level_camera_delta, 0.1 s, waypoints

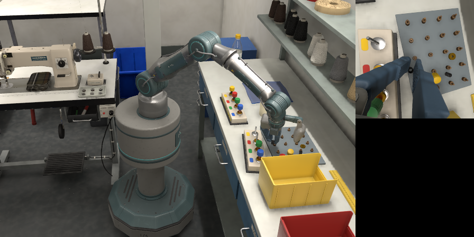R 421 971 1270, 17 93 33, 92 -3 -39, 12. Camera 1025, 0 56 83, 100 0 0

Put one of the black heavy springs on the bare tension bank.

R475465505500510500498
